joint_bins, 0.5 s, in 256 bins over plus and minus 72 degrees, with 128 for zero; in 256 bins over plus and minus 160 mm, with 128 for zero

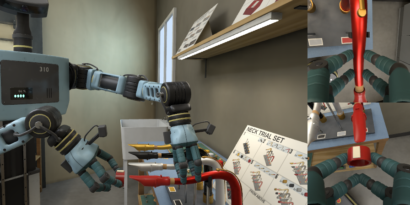R joints 27 21 -38 108 38 -70 99, 524 -5 187, 46 53 -71, 64 -75 -15, 29, tips 18 -22 129, 19 23 130, -19 5 124, -19 -4 124. L joints 79 17 -79 52 -107 73 -14, 667 124 195, 27 -10 -96, 63 -73 25, 11, tips 19 14 130, 19 -14 131, -19 -13 130, -19 13 130. Torso joints 825. Base. Camera 939 -397 427, -60 80 -7, 80 60 1

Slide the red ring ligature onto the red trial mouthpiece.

139 117 125 108 130 131 122 32 128 128 128 127 128 128 128 128 128 128 128 128 128 128 128 129 128 128 129 0 128 128 128 128 128 128 128 128 128 128 128 128 128 128 128 128
